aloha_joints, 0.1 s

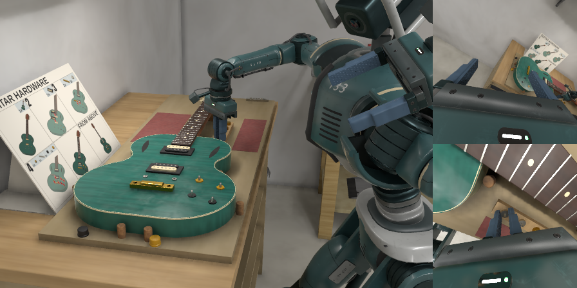R joints 81 86 -88 118 -94 84 -2, 356 -395 50, 0 0 -100, 57 -82 0, 16. L joints 115 118 -25 138 128 -94 -134, 180 348 411, 89 -7 -46, 5 -97 24, 110. Torso joints 381. Base. Camera 357 994 616, 1 -92 -39, -100 -1 1
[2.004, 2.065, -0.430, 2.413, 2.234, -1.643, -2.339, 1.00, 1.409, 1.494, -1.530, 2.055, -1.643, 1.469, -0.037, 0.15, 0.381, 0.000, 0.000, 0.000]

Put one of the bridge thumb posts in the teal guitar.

[2.005, 2.066, -0.431, 2.413, 2.235, -1.643, -2.340, 1.00, 1.422, 1.497, -1.514, 2.063, -1.628, 1.495, -0.035, 0.00, 0.381, 0.000, 0.000, 0.000]
